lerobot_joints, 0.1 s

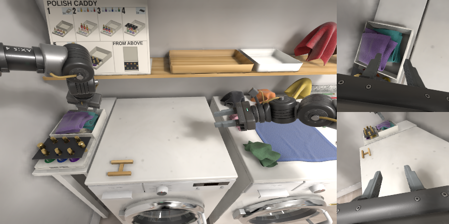R joints 90 67 -102 113 -18 24 -107, 525 -220 168, 25 88 -41, 96 -27 1, 50. L joints 117 26 -125 96 -76 -10 -23, 635 330 154, 40 37 -84, 9 -93 -37, 50. Torso joints 704. Base. Head -3 41. Camera 135 -4 558, 75 -4 -66, -5 -100 0
{"right_j1.pos": 90.4, "right_j2.pos": 66.9, "right_j3.pos": -101.8, "right_j4.pos": 112.7, "right_j5.pos": -18.0, "right_j6.pos": 24.2, "right_j7.pos": -107.0, "right_grip.pos": 46, "left_j1.pos": 116.6, "left_j2.pos": 25.5, "left_j3.pos": -124.9, "left_j4.pos": 96.5, "left_j5.pos": -76.1, "left_j6.pos": -10.1, "left_j7.pos": -22.6, "left_grip.pos": 46, "t1.pos": 703.8, "forward.pos": 0.0, "left.pos": 0.0, "turn_left.pos": 0.0, "pan.pos": -3.0, "tilt.pos": 41.3}

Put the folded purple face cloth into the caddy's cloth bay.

{"right_j1.pos": 91.8, "right_j2.pos": 69.4, "right_j3.pos": -101.3, "right_j4.pos": 115.7, "right_j5.pos": -19.3, "right_j6.pos": 24.0, "right_j7.pos": -106.1, "right_grip.pos": 56, "left_j1.pos": 120.9, "left_j2.pos": 24.4, "left_j3.pos": -126.3, "left_j4.pos": 101.0, "left_j5.pos": -75.4, "left_j6.pos": -6.9, "left_j7.pos": -17.4, "left_grip.pos": 54, "t1.pos": 702.7, "forward.pos": 0.0, "left.pos": 0.0, "turn_left.pos": 0.0, "pan.pos": -2.9, "tilt.pos": 41.2}
